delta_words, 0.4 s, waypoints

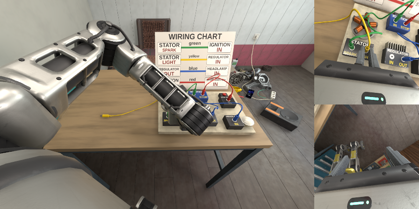R 422 149 -38, 0 100 0, 88 0 -48, 110. L 91 398 328, -1 73 68, 100 0 2, 12. Base. Head 29 46. Camera 473, 0 72 70, 100 0 0

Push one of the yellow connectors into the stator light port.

R near 1 L up 2 open 14 B500500500
